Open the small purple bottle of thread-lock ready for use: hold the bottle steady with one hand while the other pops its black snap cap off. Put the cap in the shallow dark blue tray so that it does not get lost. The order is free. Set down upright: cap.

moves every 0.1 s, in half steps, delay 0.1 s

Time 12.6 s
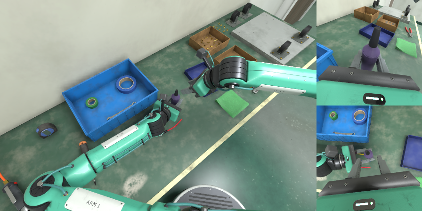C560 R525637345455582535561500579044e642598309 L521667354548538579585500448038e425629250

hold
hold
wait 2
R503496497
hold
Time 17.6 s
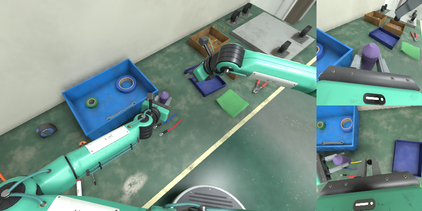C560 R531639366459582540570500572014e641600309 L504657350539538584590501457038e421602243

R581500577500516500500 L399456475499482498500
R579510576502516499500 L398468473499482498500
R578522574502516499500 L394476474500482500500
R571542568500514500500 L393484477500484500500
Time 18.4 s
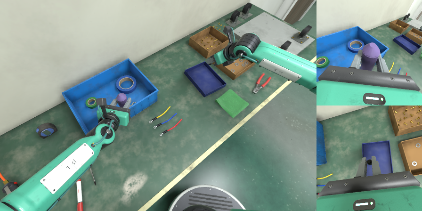C560 R562653397468582548584501554014e650608309 L460646339518538591598500481038e425578213

R515604511500516500500 L392498475500482500500
R511592506500516500500e477554497 L391498476500484500500
R508572503500514500500 L392496475500484500500
R506550500500512500500 L392496475500482500500
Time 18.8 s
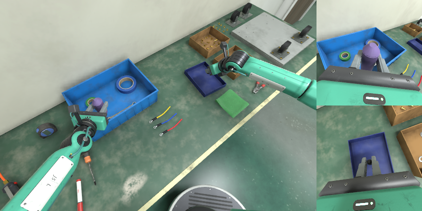C560 R565675401474582551590500544014e648619309 L436646335506538592600500493038e426584200

R504530498502508499500 L392496475500482500500
R504512498 L392498475501482502500
L392504475501482502500
R501498497 L397520482500484500500
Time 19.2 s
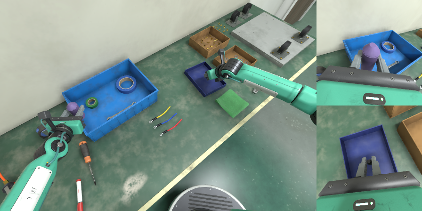C560 R566683402478582553592500538014e646624308 L412646329494537593600500506038e427591192

L407538489500486500500
L426564500500490500500
L450582510500492500500
L475588519
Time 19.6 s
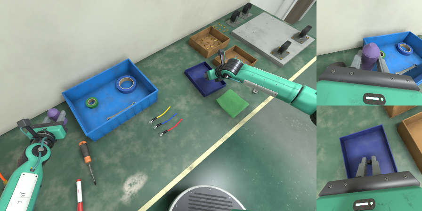C560 R566683401478582553592500538014e646624308 L392655327485537592599499516038e426605192

L493584520
L501572517
L503556512
L503538507498500501500
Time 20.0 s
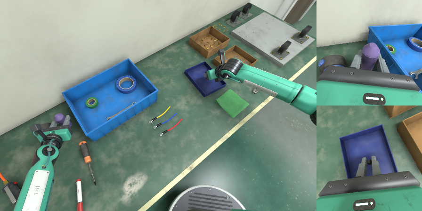C560 R566683402478582553592500538014e646624308 L389674332484537591598500518038e425622197

L503524503
L503514501
L502508499
hold
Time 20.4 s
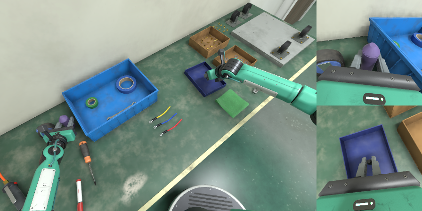C560 R566683402478582553592500538014e646624308 L389681334484538591598500518038e425627200

hold
L501500497
R501502497
R501506497
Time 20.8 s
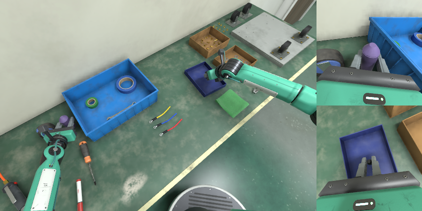C560 R566683401478582553592500538014e646624308 L389681334484537591598500518038e425628200

R502508499
R502508499
R501508497
R501508497
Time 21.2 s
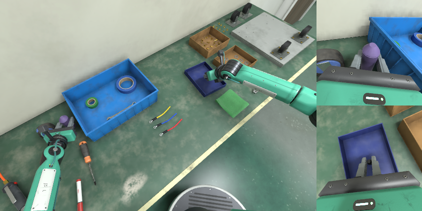C560 R566685402478582553592500539014e645625308 L389681334484537591598500518038e425629200

R501508497
R501510497
R501510497
R501508497
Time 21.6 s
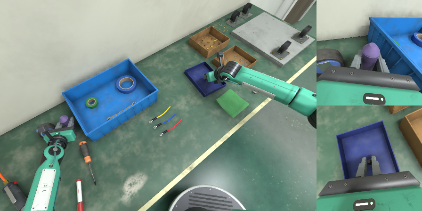C560 R566688401478582553592500538014e645626308 L389681334484537591598500518038e425629200

R501506497
R502504499
R502504499
R501506497
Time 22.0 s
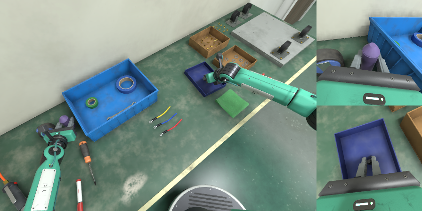C560 R566689401478582553592500539014e644627308 L389681334484537591598500518038e425629200

R501498497 L502496499500500500500
hold
hold
hold
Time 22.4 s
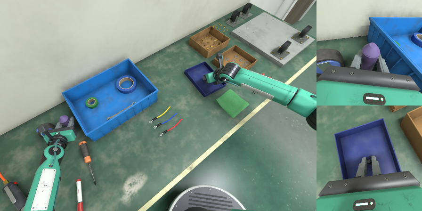C560 R566689402478582553592500538014e644627308 L389681334484537591598500518038e425628200

hold
hold
R503498497500500500532 L501498497500500500519
hold
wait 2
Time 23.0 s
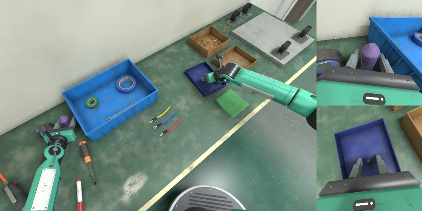C560 R566690401478582553592500539046e644627308 L389681334484538591598500518057e425628200

R501492497 L503494492
R501478497 L505490481
R503460497 L507484465
R503440492 L512474445
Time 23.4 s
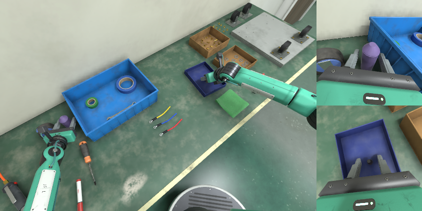C560 R566688401478582553592500539046e645626308 L389681332483538591598500518057e426628198

R504426490500500500540 L514462429
R507422486500500500540 L514448425
R508424484500500500540 L514438429500500500540
R508426482501500502539 L513430438500500500540
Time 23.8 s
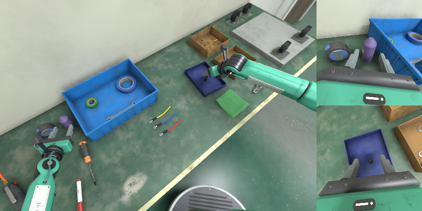C560 R567674400478582553592500538071e649618309 L392673319483538591598500518057e429622185

R508432482 L509432449502500499540
R507450484 L506446463502500499532
R505468491 L503466477
L503484492
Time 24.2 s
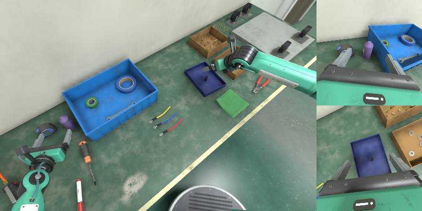C560 R568660396477581554592500538110e654611309 L394660307483538591598499518097e434612174

R501496497
hold
L503496497
hold
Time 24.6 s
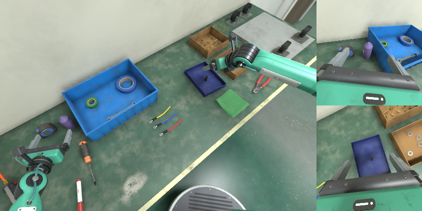C560 R568659396477581554592500538110e655610309 L394659307483537591598499518110e435611173

hold
hold
hold
hold
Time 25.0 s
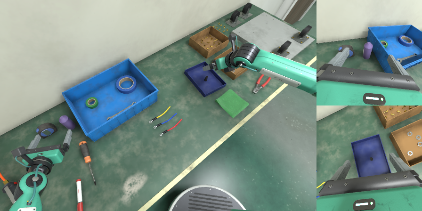C560 R569659396477581554592500538110e655610309 L394658307483537591598499518110e435611173

R501498497
hold
hold
hold
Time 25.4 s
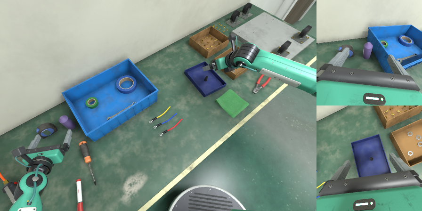C560 R568659396477581554592500538110e655610309 L394658307483537591598499518110e435611173

hold
hold
hold
hold
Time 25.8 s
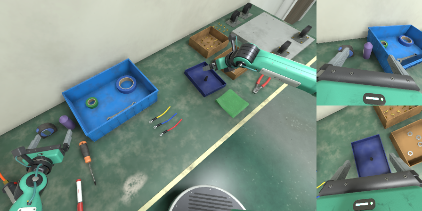C560 R568659396477581554592500538110e655610309 L394658307483537591598499518110e435611173

done
